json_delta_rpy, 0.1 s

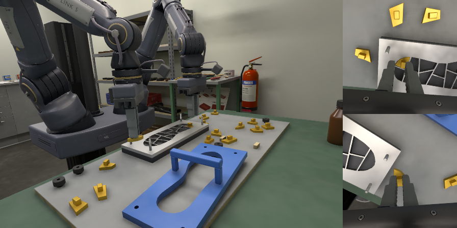R 441 -162 97, 0 0 -100, 60 -80 1, 9. L 441 102 83, 0 0 -100, 3 -100 0, 17. Base. Camera 831 -477 266, -62 74 -25, 77 63 -6

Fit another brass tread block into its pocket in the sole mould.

{"right": {"position": {"x": -3.0, "y": 20.7, "z": 0.4}, "rotation": {"roll": 0.2, "pitch": 0.0, "yaw": 11.5}, "grip": 0.00}, "left": {"position": {"x": 16.3, "y": 12.0, "z": 1.9}, "rotation": {"roll": 0.0, "pitch": 0.1, "yaw": 2.6}}}
